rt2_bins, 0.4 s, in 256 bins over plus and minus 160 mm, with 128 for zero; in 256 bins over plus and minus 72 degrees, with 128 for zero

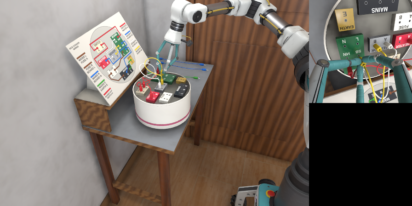R 683 -211 946, 26 25 -93, 61 71 36, 4, tips 0 -4 197, 10 5 198, -10 4 199. Base. Camera 351 764 1553, 29 -73 -61, -94 -32 -7

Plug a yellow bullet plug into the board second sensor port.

0 128 128 122 128 128 128 255 128 128 128 128 128 128 129 129 128 128 128 128
